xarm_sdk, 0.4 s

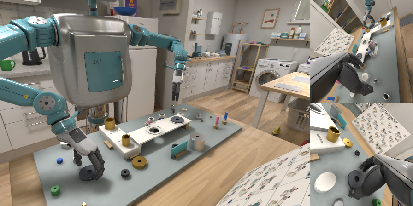R 481 -283 37, 1 1 -100, 97 26 1, 71, tips 15 4 125, 24 90 126, 6 90 125. L 384 257 122, 1 -1 -100, -64 77 -2, 66, tips 15 -6 125, 24 -87 126, 6 -87 126. Base. Camera 898 -439 436, -63 67 -39, 71 70 5
right.set_servo_cartesian([481.1, -282.5, 37.0, 179.6, -0.2, 104.8])
right.set_gripper_position(633)
right.move_thumb(15.3, 3.7, 124.7)
right.move_index(23.7, 90.1, 125.6)
right.move_middle(6.0, 90.3, 125.3)
left.set_servo_cartesian([383.9, 257.4, 122.4, -179.1, 0.3, -140.2])
left.set_gripper_position(581)
left.move_thumb(15.4, -6.5, 124.5)
left.move_index(23.6, -86.8, 125.8)
left.move_middle(6.5, -87.3, 125.6)
base.move(0.0, 0.0, 0.0)

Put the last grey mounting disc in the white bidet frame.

right.set_servo_cartesian([480.9, -282.3, 28.5, 179.6, -0.2, 104.8])
right.set_gripper_position(632)
right.move_thumb(15.3, 3.5, 124.8)
right.move_index(23.6, 90.3, 125.6)
right.move_middle(5.9, 90.3, 125.3)
left.set_servo_cartesian([383.9, 257.4, 122.5, -179.1, 0.3, -140.2])
left.set_gripper_position(583)
left.move_thumb(15.5, -6.2, 124.5)
left.move_index(23.6, -87.1, 125.8)
left.move_middle(6.4, -87.9, 125.6)
base.move(0.0, 0.1, 0.0)
